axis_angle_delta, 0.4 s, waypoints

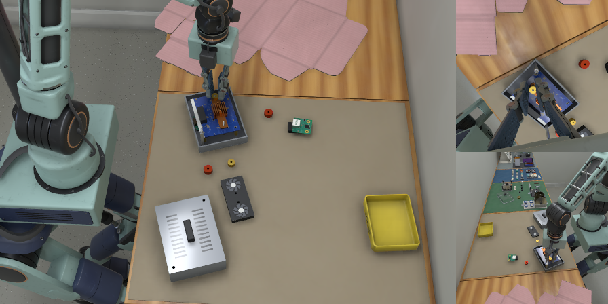R 324 222 60, 0 0 -100, 98 -21 0, 15. Base. Camera 417 -712 1176, -4 56 -82, 100 6 -1

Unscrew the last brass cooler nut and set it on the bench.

position: -0.4 0.0 -0.2; rotation: 0.00 0.00 1.00 28.6; gripper: 0.0
base: -0.1 0.0 0.0
